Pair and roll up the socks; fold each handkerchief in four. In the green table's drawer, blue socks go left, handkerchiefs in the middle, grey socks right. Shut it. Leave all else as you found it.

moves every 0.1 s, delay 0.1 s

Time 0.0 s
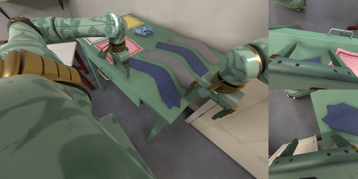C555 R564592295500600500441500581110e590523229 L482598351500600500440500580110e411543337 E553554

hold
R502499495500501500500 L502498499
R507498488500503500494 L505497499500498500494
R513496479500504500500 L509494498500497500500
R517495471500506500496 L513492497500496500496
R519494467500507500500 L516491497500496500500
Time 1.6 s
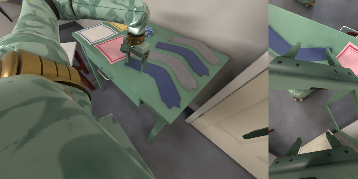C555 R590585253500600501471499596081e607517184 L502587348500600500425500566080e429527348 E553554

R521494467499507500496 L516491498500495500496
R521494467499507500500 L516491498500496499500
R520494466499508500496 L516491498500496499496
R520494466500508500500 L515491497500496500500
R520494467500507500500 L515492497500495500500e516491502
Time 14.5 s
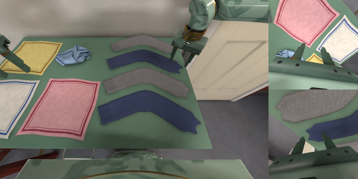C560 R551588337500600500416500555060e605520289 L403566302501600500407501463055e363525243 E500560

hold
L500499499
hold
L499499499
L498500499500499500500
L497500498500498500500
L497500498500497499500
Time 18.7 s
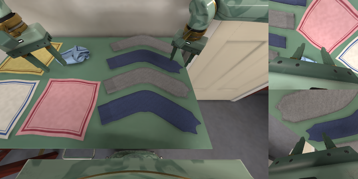C560 R551588337500600500416500555060e605520289 L427571315516599496408514465055e375506261 E500560

L494493503501500506500
L494493503501499506500
L494494502501499505500e506488499
L494494501501499505500
L494495501501499504500e480570515
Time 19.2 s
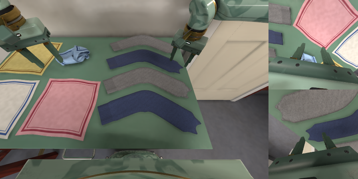C560 R551588337500600500416500555060e605520289 L425568316507600498407505464055e377501261 E500560

L494495501501499503500e483546507
L486495503503496503500e487532500
R500498499 L492494500502498502500
hold
L500500500500500501500
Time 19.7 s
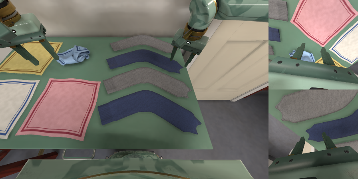C560 R551587337500600500416500555060e605520289 L422566317501600500407501462055e373513263 E500560

hold
hold
hold
hold
hold
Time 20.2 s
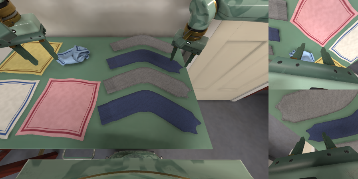C560 R551588337500600500416500555060e605520289 L422566317500600500407500462055e373513263 E500560

hold
L501499500
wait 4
L499499499
L497498499500499499500
L494497500501497499500
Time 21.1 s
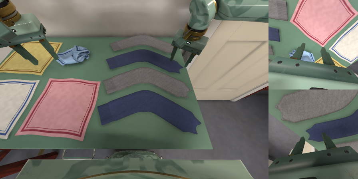C560 R551588337500600500416500555060e605520289 L421565317501600500408501462055e373513263 E500560

L491495500502496499500e496496490
L488494500502496499500e495496488
L486493500502495498500e494499487
L483493499502494497500e493501485
L482492499503493496500e492500481
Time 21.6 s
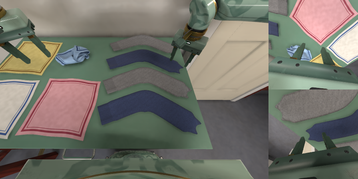C560 R551588337500600500416500555060e605520289 L415563317504600504412505454055e370513256 E500560

L481491499504492495500e492500479
L480492498504492494500e492502478
L480493498504492493500e491507477
L481493498504491492500e491511478
L482494498505492491500e491514477
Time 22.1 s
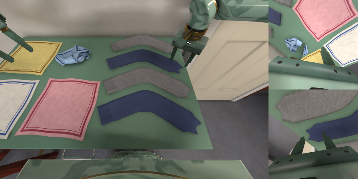C560 R551587337500600500416500555060e605520289 L404559316516598513421520442055e365515244 E500560

L484496498505492489500e492516478
L488498500505493488500e493519481
L492499502506494487500e494523484
L496500504506495486500e495528487
L501500506507497485500e496530493
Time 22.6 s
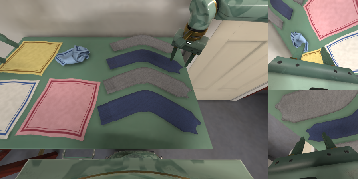C560 R551588337500600500416500555060e605520289 L399558317536590526436544437055e362527235 E500560

L507501509507499484500e498530496
L513500513507500484500
L520498515507502484500e501499501
L527494517508505484500
L532491519508506485500
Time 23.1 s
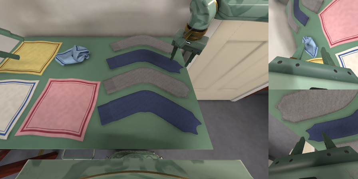C560 R551587337500600500416500555060e605520289 L407557324561571535452569446055e361531235 E500560

L538489522508508486500
L543488523507509488500e509475529
L545492522506510492500
L549498522504512496500
L555505520500513499500e517506549
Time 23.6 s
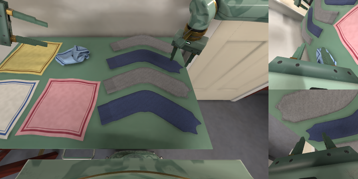C560 R551587337500600500416500555060e605520289 L429553336578556529456581462055e366522251 E500560

L560514515493513501500e523503554
L561520509489512504500e530498555
L560522505488511508500e536492552
L556520502490510512500
L550518500491509516500
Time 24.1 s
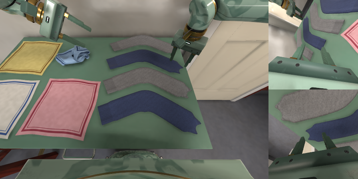C560 R551588337500600500416500555060e605520289 L457562342576565504442570459055e378521274 E500560

L541515498494508518500
L532514498496506519500
L524513500498505520500
L517510502499503520500e525530523
L511507504501501520500
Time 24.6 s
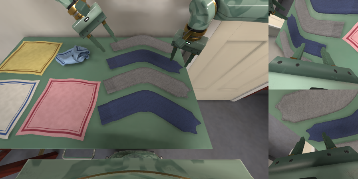C560 R551588337500600500416500555060e604520289 L476570342545588488415538463055e404517295 E500560

L502506508503499519500
L499502510503499519500
Re497490497 L501495509501500520500e538469506
L501495510499500521500
L499494513499500524500
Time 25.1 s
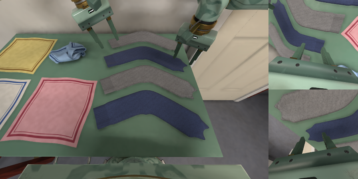C560 R551579332500600500416500555060e605511285 L474563340527596500411525462055e404522295 E500560

L503497513498500525500
L504495514498500527500
L509493510496501525500
L511493508495502524500
hold
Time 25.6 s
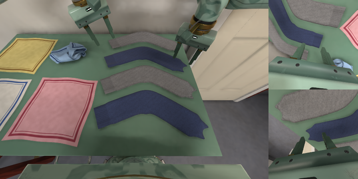C560 R551579332500600500416500555060e605512285 L471563342521598504411521460055e404524295 E500560

hold
L505494504495502525500
L497494498
L485495488495502526500
L480496478494503523500
Re497497496 L481501474493503514500e499460490
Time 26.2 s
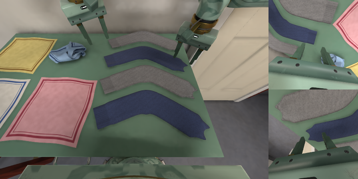C560 R551576330500600500416500555060e606510284 L463559335503600503408504461055e404518293 E500560

L475499475495500508500e496424468
R500503503 L499503502499500500500
hold
R500502501 L499502500
hold
hold
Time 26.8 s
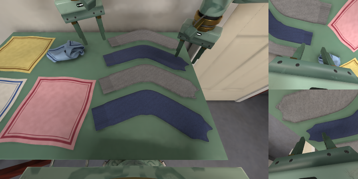C560 R551575330500600500416500555060e606510284 L463558334502600503408503461055e403517293 E500560

R499498501 L499498501
R499491500e500496498 L499488499501500500500e501488495
R500482500e499489495 L499474497503500500500e501476490
R501475499501500500500e497482494 L500462492504500500500e501468487
R500473498e496481494 L501458489504500500500e501465487
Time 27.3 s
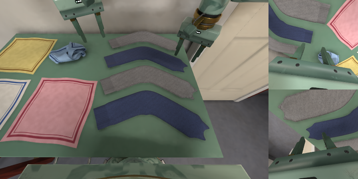C560 R551575333500600500416500555060e606512285 L463555336502600507408504461055e404515293 E500560

R500479500e496484496 L500464491503500500500e501468488
R500486501e496488497 L500474494502500500500e500477490
R500494501499500500500 L500485497502500500500
hold
hold
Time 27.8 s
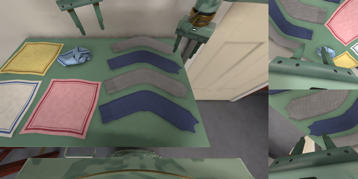C560 R551577338500600499416500555060e604515289 L463551338502599511408506461055e404513294 E500560

hold
L500498498
L499499498
L495501496
L491503493499500500500e491494493
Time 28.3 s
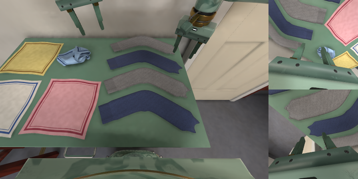C560 R551577338500600499416500555060e604515288 L462551337502599511408506461055e402513293 E500560

L485504487e484488486
L479505483499500501500e478490483
L476506481
L475508482499500500500
L476507483498500500500
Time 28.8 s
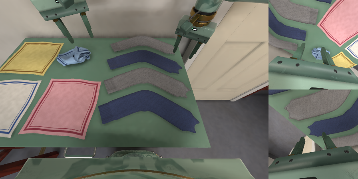C560 R551576338500600499416500555060e604515288 L452555329501600509408505461055e392510284 E500560

L476506482
L476506481
L475508481499500501500
L476508482498500501500
L476507482
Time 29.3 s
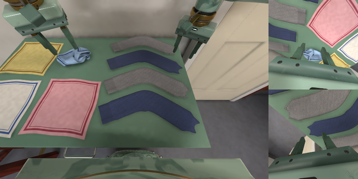C560 R551576338500600499416500555060e604515288 L439559319501600507408504461055e380513274 E500560

L476506482
L476507482499500500500
L476507482498500500500
L476507482
L476507481499500501500
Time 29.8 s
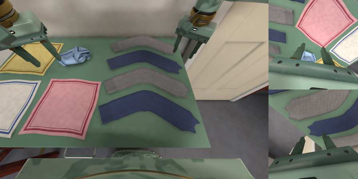C560 R551576338500600499416500555060e604515288 L426563310501600505408503461055e370518261 E500560

L476507481499499501500
L476507482498499501500
L476507482
L476507482
L475507482499500501500
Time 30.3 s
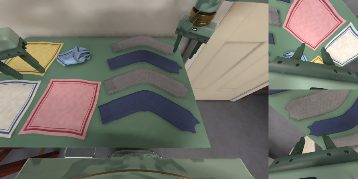C560 R551576338500600499416500555060e604515288 L413567300501600504408502461055e364525246 E500560

L476507482498500501500
L476507482
L476507482
L476508481499500501500
L476507482498500501500
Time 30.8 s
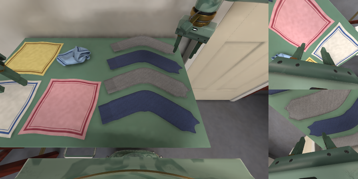C560 R551576338500600500416500555060e604515288 L400572291500600502408501461055e361535231 E500560

L476507483e499513475
L479506485
L485504488
L492502493499500501500
hold
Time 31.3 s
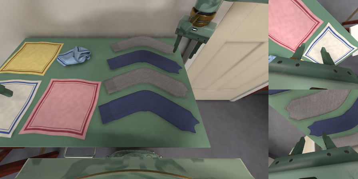C560 R551576338500600500416500555060e604515288 L390575284500600501408500461055e361541221 E500560

hold
L500499500
hold
hold
Le501507502
Le501513504
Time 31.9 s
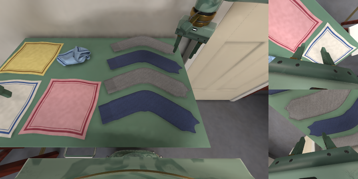C560 R551576338500600500416500555060e604515288 L390575284499600500408499461055e361542221 E500560

Le501513504
Le501512504
L500499499500499500500e501512503
L500500499e502513504
Le502513504
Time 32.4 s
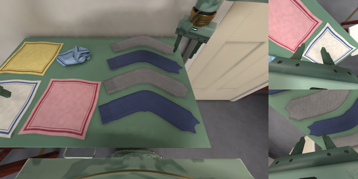C560 R551576338500600500416500555060e604515288 L390575284499600500408500461055e362549224 E500560

Le502513505
hold
hold
hold
L499499499
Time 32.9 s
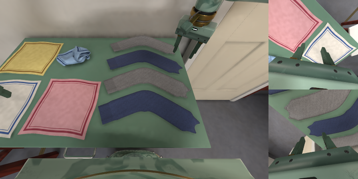C560 R551576338500600500416500555060e604515288 L390575284499600500408500461055e363552225 E500560

hold
hold
L503504502501501500500
L507510505503502501500
L512517510505503502500
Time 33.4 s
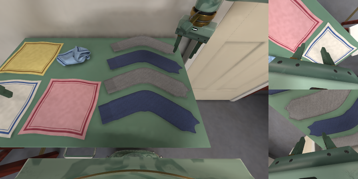C560 R551576338500600500416500555060e604515288 L392577285499600502408500462055e363554225 E500560

L516523515507504502500e505519506
L519524518509505502500e505516505
L520522518510505502500e505513506
L521518518510505502500e505512509
L522513519509505502500e505514514
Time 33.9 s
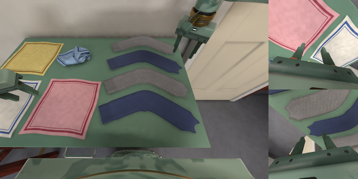C560 R551576338500600500416500555060e604515288 L401589294495599516405500470055e365561230 E500560

L522507520507504502500e505510521
L523503520505503501500
L524501519503501500500
L525500518
L526499520500499499500e513509537
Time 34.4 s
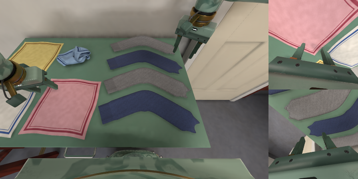C560 R551576338500600500416500555060e604515288 L414591305493597523404499473055e368563244 E500560

L526499520e517511538
L527500520499499499500e518508537
L527500520499499499500e518503535
L524499518500499499500e514497529
L519499513500499499500
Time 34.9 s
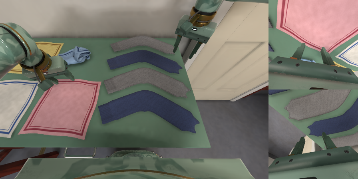C560 R551576338500600500416500555060e604515288 L427591315493597521404499472055e377565264 E500560

L510499507
L504499503
hold
hold
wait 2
L499499499
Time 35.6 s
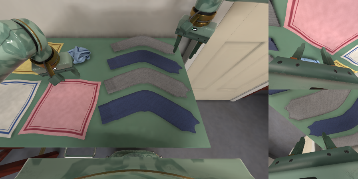C560 R551576338500600500416500555060e604515288 L430591317494598521404500471055e379565267 E500560

L498500498
hold
hold
R499502500 L506500504499500500500
R499505501 L512500509498499499500
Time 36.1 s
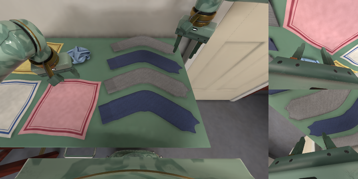C560 R551577338500600500416500555060e604515289 L431592318494598521404500471055e379565267 E500560

R498508503 L519501514498498499500e512494521
R498510503 L523502517497498499500
R498510503 L526502519497499499500
R498510503501500500497 L526502519497499498500
R497511503 L526502519497498498500
